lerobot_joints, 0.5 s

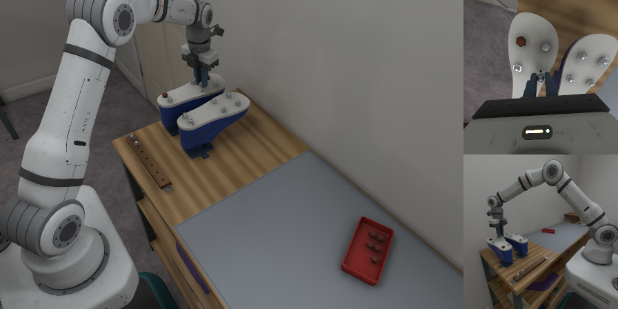R joints -31 40 78 0 63 -168, 603 320 176, 0 0 -100, 32 -95 0, 16. Torso joints 441. Base. Camera 148 -484 810, 40 55 -73, 82 -57 2
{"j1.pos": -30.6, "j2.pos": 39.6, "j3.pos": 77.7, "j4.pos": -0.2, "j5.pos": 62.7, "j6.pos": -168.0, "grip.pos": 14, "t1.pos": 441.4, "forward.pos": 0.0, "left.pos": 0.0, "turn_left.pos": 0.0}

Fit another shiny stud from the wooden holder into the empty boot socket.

{"j1.pos": -30.6, "j2.pos": 40.8, "j3.pos": 79.0, "j4.pos": -0.2, "j5.pos": 60.3, "j6.pos": -162.4, "grip.pos": 0, "t1.pos": 441.4, "forward.pos": 0.1, "left.pos": 0.0, "turn_left.pos": 0.0}
